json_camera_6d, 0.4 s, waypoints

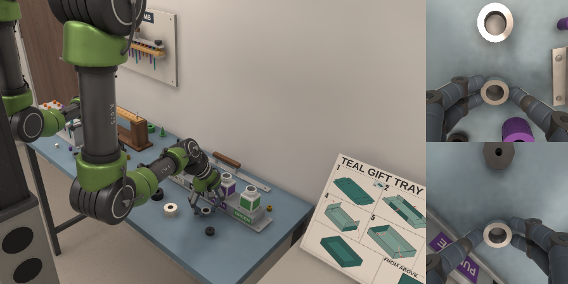R -22 218 1169, -3 86 50, -96 11 -25, 28, tips 0 -24 146, 12 21 147, -12 22 147. L -488 22 1478, -3 86 50, -53 -44 73, 26, tips 0 22 146, 12 -22 146, -12 -22 147. Base. Camera 804, 3 -86 -50
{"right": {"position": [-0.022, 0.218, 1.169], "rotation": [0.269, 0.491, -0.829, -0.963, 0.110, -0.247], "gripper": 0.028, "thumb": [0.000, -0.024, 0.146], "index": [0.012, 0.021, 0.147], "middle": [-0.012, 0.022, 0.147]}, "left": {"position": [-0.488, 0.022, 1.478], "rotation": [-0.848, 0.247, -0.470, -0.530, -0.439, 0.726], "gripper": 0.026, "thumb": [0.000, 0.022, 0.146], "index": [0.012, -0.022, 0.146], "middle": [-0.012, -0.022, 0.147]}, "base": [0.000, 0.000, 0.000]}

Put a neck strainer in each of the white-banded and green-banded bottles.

{"right": {"position": [-0.013, 0.175, 1.143], "rotation": [0.269, 0.491, -0.829, -0.963, 0.110, -0.247], "gripper": 0.010, "thumb": [0.000, -0.020, 0.145], "index": [0.012, 0.017, 0.147], "middle": [-0.012, 0.019, 0.147]}, "left": {"position": [-0.461, 0.010, 1.458], "rotation": [-0.870, 0.226, -0.437, -0.492, -0.449, 0.746], "gripper": 0.010, "thumb": [0.000, 0.017, 0.144], "index": [0.012, -0.019, 0.146], "middle": [-0.012, -0.018, 0.146]}, "base": [0.000, 0.000, 0.000]}
